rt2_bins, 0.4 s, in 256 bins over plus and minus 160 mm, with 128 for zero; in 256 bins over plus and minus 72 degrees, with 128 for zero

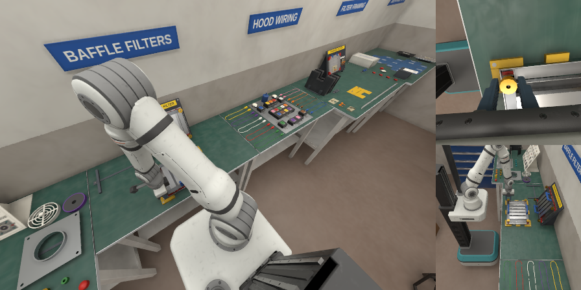R 372 174 50, 0 0 -100, 100 -3 0, 30. Base. Camera -13 107 769, 53 -36 -77, -56 -83 0

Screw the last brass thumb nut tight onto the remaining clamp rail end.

0 127 129 131 128 128 129 171 128 128 128
